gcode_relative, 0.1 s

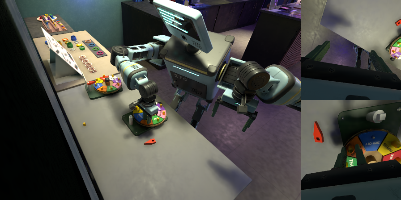R 507 -31 64, 0 0 -100, -22 -98 0, 24. L 457 328 266, 0 0 -100, 0 -100 0, 110. Base. Camera 1009 329 740, -62 -43 -65, -60 80 5

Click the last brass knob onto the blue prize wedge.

T1 G91 G1 X0.5 Y-0.3 Z6.3
